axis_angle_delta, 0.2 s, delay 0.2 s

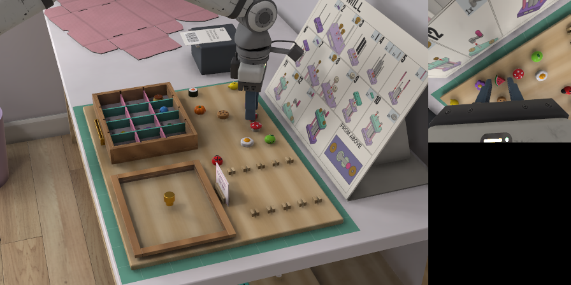R 757 89 37, -1 0 -100, -48 -88 1, 35. Base. Camera 281 -1076 795, 26 79 -56, 95 -32 -1

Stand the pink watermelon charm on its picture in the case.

position: 0.0 -0.1 -1.1
base: 0.0 0.0 0.0
